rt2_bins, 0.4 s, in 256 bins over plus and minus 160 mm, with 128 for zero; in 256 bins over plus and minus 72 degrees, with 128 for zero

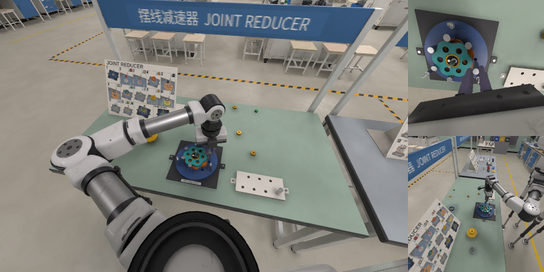R 616 -91 903, 0 0 -100, 0 -100 0, 15. Base. Head -9 49. Camera 247 -12 1425, 65 -10 -75, -15 -99 0

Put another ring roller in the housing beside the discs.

0 128 129 121 128 128 128 255 128 128 128 128 128
